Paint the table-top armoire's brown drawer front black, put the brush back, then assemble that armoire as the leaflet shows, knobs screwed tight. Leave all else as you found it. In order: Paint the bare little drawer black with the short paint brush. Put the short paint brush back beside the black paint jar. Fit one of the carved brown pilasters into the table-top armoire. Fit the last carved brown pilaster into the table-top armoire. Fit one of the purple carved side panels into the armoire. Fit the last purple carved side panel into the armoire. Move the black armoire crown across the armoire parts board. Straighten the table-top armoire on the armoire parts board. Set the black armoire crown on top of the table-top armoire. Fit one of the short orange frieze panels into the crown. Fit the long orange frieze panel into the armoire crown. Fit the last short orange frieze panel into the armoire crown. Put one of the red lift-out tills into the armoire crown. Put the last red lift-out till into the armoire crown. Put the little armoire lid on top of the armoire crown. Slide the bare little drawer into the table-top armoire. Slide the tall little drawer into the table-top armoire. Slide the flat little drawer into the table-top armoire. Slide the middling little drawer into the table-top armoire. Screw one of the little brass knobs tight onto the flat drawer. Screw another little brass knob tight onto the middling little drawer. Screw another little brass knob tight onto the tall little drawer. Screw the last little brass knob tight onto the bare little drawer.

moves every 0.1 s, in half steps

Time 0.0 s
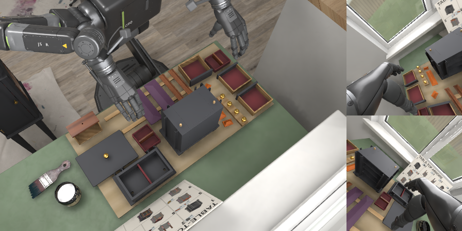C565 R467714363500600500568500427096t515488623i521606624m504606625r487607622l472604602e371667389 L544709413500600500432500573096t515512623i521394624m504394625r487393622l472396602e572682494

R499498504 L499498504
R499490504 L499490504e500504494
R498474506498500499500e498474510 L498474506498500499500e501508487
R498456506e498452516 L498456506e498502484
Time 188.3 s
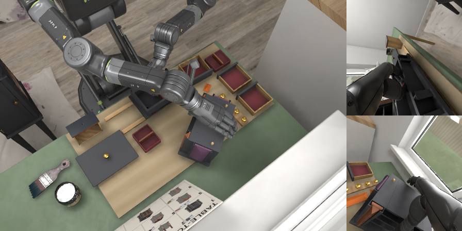C565 R533731354510599502592491463096t515473614i521620615m504621616r487622612l471618591e434695390 L486763399529583452584502554000t516461623i523445625m506446625r490459558l480462554e531743498

hold
Rt500504503i500495503m500495503r500494504l501498503
Rt500505504m500495504
Rt500505503i500496503r500494504l500497503
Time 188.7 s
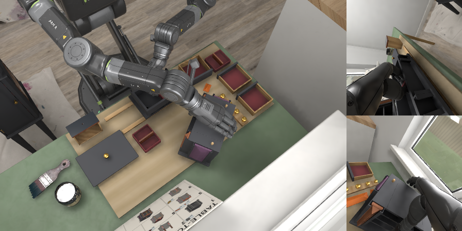C565 R533731354510599502592491463096t515475616i521617617m504618618r487618615l472617593e434695390 L486763399529583452584502554000t516461623i523445625m506446625r490459558l480462554e531743498

Ri500497502m500495503r500495503l500495505
Ri500497502m500495503r500495503l500495504
Rt500501500i501496503m500495503r500495503l500495504
Rt500503502i501497503m500495503r500495503l500496503
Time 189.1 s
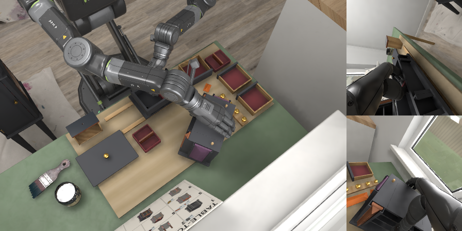C565 R533731354510599502592491463096t515479618i521613619m504613622r487612619l472610598e434695390 L486763399529583452584502554000t516461623i523445625m506446625r490459558l480462554e531743498

Rt500503502i500496503m500495503r500495503l500496503
Rt500503502i500493503m500495502r500495502l500493504
Rt500503502i500496502m500495502r500495501l500494504
R496498502t500505503i500498501m500495501r500495500
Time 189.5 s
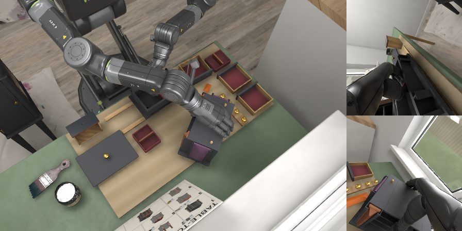C565 R533731354510599502592491463096t515482620i521608623m504607625r488606621l472603603e434695390 L486763399529583452584502554000t516461623i523445625m506446625r490459558l480462554e531743498

Rt500502502r500494500l500499501
Rt500500499m500495500r500499500l500499501
Rt500511503i500495502m500499500r500498501l500498501
Rt501527507i500489504m500496501r500497501
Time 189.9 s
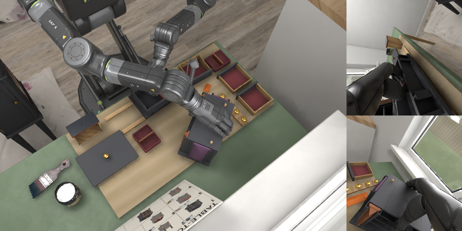C565 R533731354510599502593491463096t514476617i521610622m504605625r487606621l472601604e434695390 L486763399529583452584502554000t516461623i523445625m506446625r490459558l480462554e531743498

Rt502541510i499483505m500493501
Rt502541508i499479506m500489501r500494502
Rt501532504i499478506m500487501r500491502
Ri500477506
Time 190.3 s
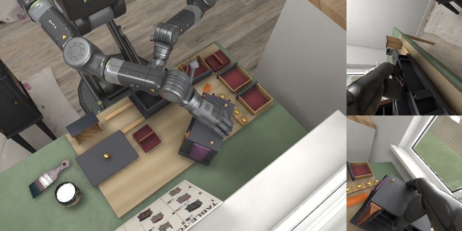C565 R533731354510599503593491463096t515490623i521610622m504606625r487606621l472600604e434695390 L486763399529583452584502554000t516461623i523445625m506446625r490459558l480462554e531743498

Rt500528503r501491502
hold
hold
R492498511494502498500
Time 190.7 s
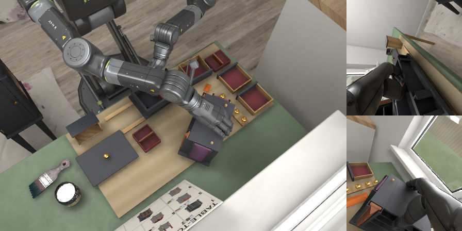C565 R533731354511599502593491463096t515490623i521610623m504605626r487606621l472600604e434695390 L486763399529583452584502554000t516461623i523445625m506446625r490459558l480462554e531743498

R484500521488504493500
R478500526487506490500
R476500525489508492500
R478500519495512494500e464504478
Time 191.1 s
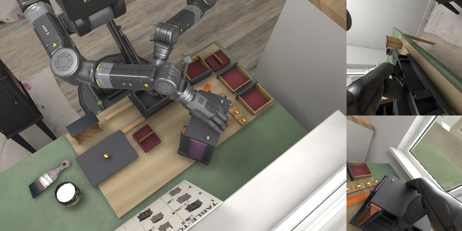C565 R530731357517598494591482462096t513490623i522610623m504606625r488607621l472600604e423699383 L486763399529583452584502554000t516461623i523445625m506446625r490459558l480462554e531743498

R479498514498516496500
R484498515498518499500t503527504i499477506m500486501
R487498518498518499500 L498496503
R491498518498516499500
